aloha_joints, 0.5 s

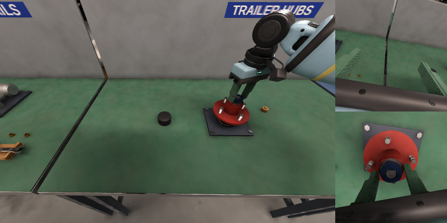R joints 126 40 -83 86 94 -100 26, 572 -242 140, 1 1 -100, -36 93 0, 48. L joints 12 74 90 134 -83 92 27, 330 445 389, 92 -9 -38, -9 -100 2, 110. Torso joints 374. Base. Camera 207 2 428, 70 1 -71, 2 -100 0
[0.215, 1.296, 1.562, 2.331, -1.455, 1.603, 0.478, 1.00, 2.194, 0.697, -1.456, 1.502, 1.642, -1.748, 0.449, 0.43, 0.374, 0.000, 0.000, 0.000]

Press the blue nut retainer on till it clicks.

[0.215, 1.297, 1.563, 2.331, -1.455, 1.603, 0.478, 1.00, 2.212, 0.691, -1.444, 1.490, 1.653, -1.773, 0.447, 0.43, 0.374, 0.000, 0.000, 0.000]
